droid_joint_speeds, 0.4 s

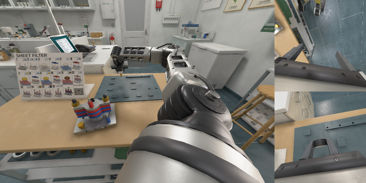R joints 108 76 -112 83 -123 69 69, 507 -606 924, 38 -54 -75, -81 -58 0, 41. L joints 137 40 -100 81 124 -115 46, 407 223 1171, 0 0 -100, 0 100 0, 110. Torso joints 320. Base. Head -62 36. Camera 81 -77 1209, 38 -71 -59, -88 -47 0

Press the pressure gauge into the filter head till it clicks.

[0.24, 0.04, -0.11, 0.61, -0.07, 0.35, 0.34, 0.72, 0.00, -0.01, 0.00, -0.01, 0.00, -0.01, 0.00, 0.00, -0.003, 0.000, 0.000, 0.000, 0.00, 0.00]
